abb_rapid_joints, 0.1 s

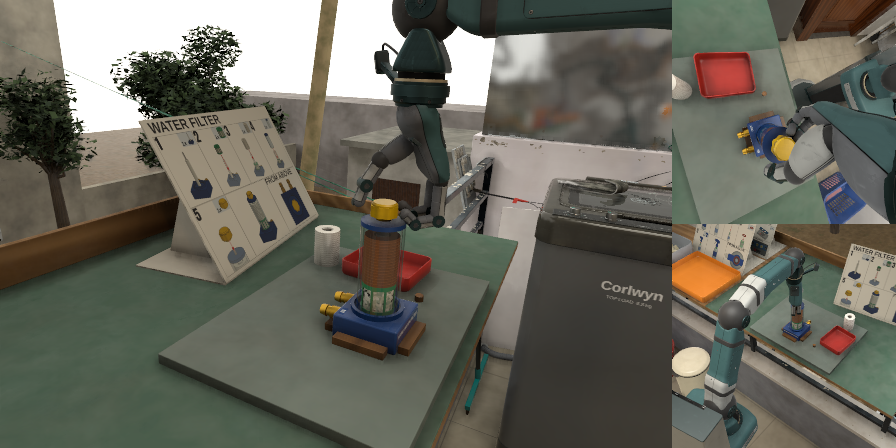R joints 4 17 77 86 154, 585 -36 187, 56 23 -80, -74 -30 -60, 38, tips 15 18 124, 23 69 96, 4 72 101. Torso joints 572. Base. Camera 477 495 351, 28 -90 -32, -95 -31 4
MoveAbsJ [4.1,16.7,76.9,86.4,153.6], vmax, fine, tool0;
g_MoveTo 37.6;
Set_thumb [14.9,17.9,124.5];
Set_index [22.8,69.0,96.1];
Set_middle [4.3,72.1,100.6];
Set_torso [571.6];
Set_base [0.0,0.0,0.0];

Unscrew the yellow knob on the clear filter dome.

MoveAbsJ [4.1,16.9,76.7,86.5,154.1], vmax, fine, tool0;
g_MoveTo 38.0;
Set_thumb [14.7,17.5,124.4];
Set_index [22.8,69.6,96.1];
Set_middle [4.3,72.8,100.9];
